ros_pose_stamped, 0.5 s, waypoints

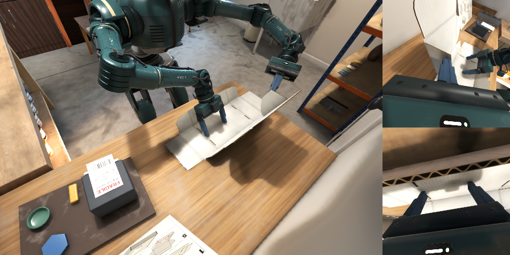R 499 -63 18, 55 1 -83, -2 100 0, 99. L 591 106 180, 28 -85 -45, -95 -31 0, 0. Base. Camera 763 -486 610, -43 45 -78, 67 74 5
right_pose: {position: {x: 0.4991, y: -0.0633, z: 0.0182}, orientation: {x: -0.012, y: 0.957, z: 0.004, w: 0.289}}
right_gripper: {position: 0.0994}
left_pose: {position: {x: 0.5913, y: 0.1060, z: 0.1802}, orientation: {x: 0.688, y: -0.502, z: 0.425, w: 0.307}}
left_gripper: {position: 0.0000}
base: {forward: 0.0000, left: 0.0000, turn_left: 0.000}

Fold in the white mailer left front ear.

right_pose: {position: {x: 0.4961, y: -0.0630, z: 0.0074}, orientation: {x: -0.017, y: 0.961, z: 0.006, w: 0.277}}
right_gripper: {position: 0.0996}
left_pose: {position: {x: 0.4912, y: 0.0964, z: 0.1661}, orientation: {x: 0.701, y: -0.504, z: 0.407, w: 0.297}}
base: {forward: -0.0002, left: -0.0002, turn_left: 0.000}
